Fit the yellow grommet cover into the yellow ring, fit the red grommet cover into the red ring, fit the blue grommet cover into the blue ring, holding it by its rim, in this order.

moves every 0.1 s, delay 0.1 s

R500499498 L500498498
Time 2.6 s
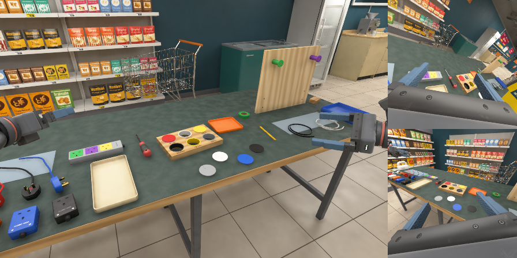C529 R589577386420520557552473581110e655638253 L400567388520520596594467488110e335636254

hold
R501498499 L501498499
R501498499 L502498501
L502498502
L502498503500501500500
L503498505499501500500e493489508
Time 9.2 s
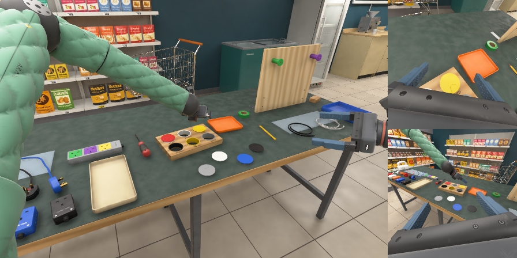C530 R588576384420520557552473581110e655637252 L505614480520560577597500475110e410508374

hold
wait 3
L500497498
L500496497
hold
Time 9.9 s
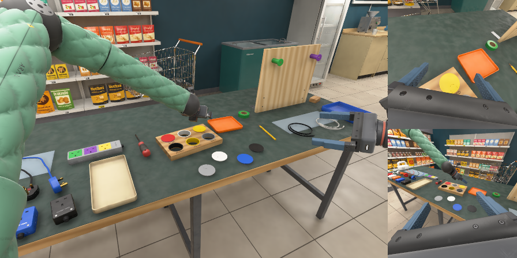C530 R588577384420520557552473581110e655637252 L505614479520560577597500475110e410507373

hold
hold
L501504499500500500466
L502511498
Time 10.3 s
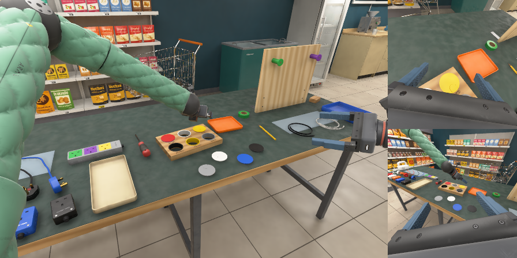C530 R588576384420520557552473581110e655637252 L505614479520560577597500475110e410508374

L502519497501500500500
L502525497
L501525498
L501520499
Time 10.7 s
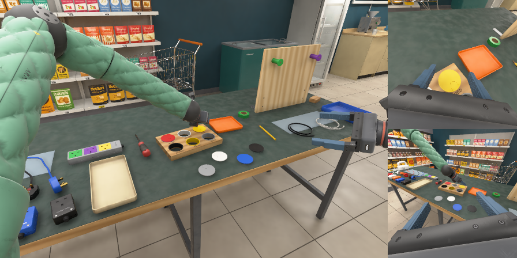C530 R588577384420520557552473581110e655637252 L506623479520560577597500475076e412514377

L501513498
L500508498e506514506
hold
hold
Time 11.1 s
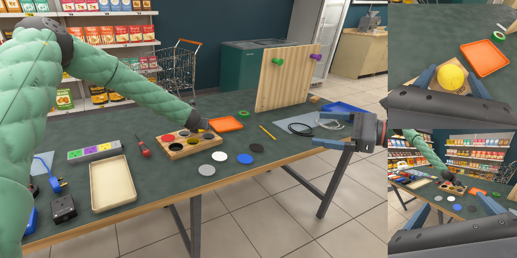C530 R588576384420520557552473581110e655637252 L506629479520560578597500475076e411518378

hold
L500499498500500500481
hold
hold
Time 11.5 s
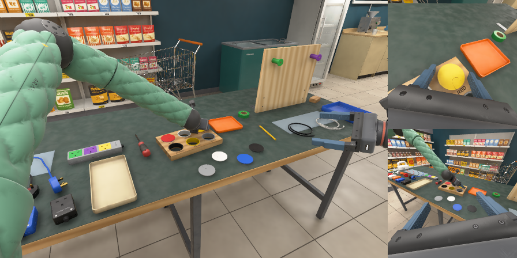C530 R588577384420520557552473581110e655637252 L506629479520560577597500475073e411518378

L500498499
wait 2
L500495499500500500492
L500491499
L500484496
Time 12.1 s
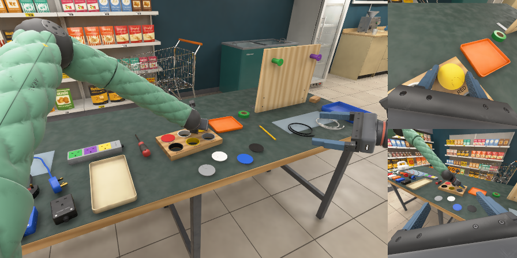C530 R588577384420520557552473581110e655637252 L506629479520560577597500475064e411517377

L498477491499500501500
L494476479496500501500
L490484465494501502500e496479491
L487493456493500502500e493482490
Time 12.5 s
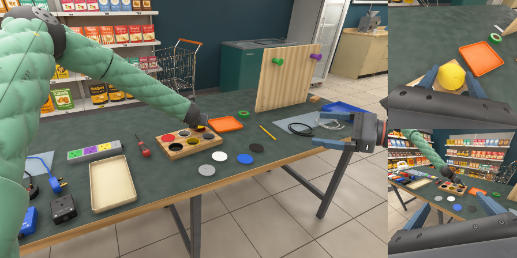C530 R588577384420520557552473581110e655637252 L504620471520564574597500474064e408508373

L486498453492500502500e494483490
L488503457492500502500e497487493
L490507465493500502500e500493497
L493511476e503501502
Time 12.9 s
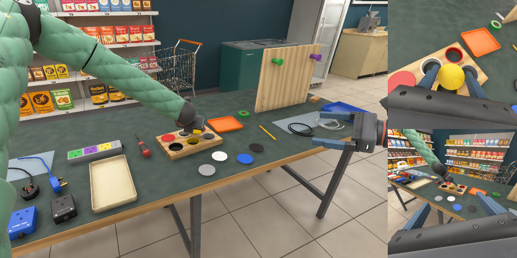C530 R588576385420520557552473581110e655637252 L500621455519571568596500474064e402502368

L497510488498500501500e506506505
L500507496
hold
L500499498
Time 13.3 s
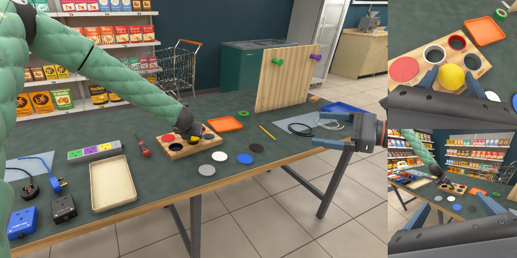C530 R588577385420520557552473581110e655637252 L498625451518573566597500474064e402503369

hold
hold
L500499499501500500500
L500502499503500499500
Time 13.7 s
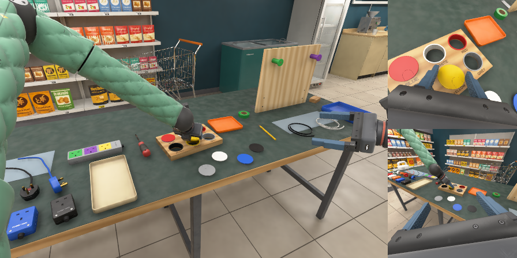C530 R588576385420520557552473581110e655637252 L498625451518573566597500474064e402503369

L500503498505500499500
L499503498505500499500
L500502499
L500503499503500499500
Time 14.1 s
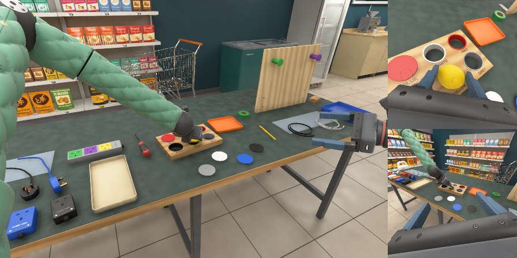C530 R589576385420520557552473581110e655637252 L498627451519569570597500474064e399508370

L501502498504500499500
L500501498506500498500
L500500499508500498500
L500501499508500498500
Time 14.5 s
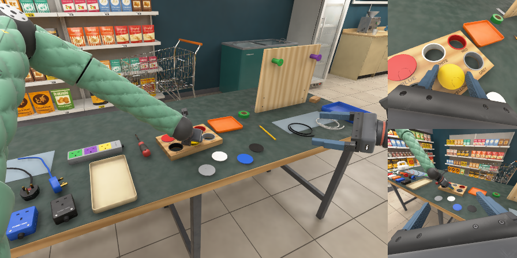C530 R588576385420520557552473581110e655637252 L498628451520562575597500474064e396514371

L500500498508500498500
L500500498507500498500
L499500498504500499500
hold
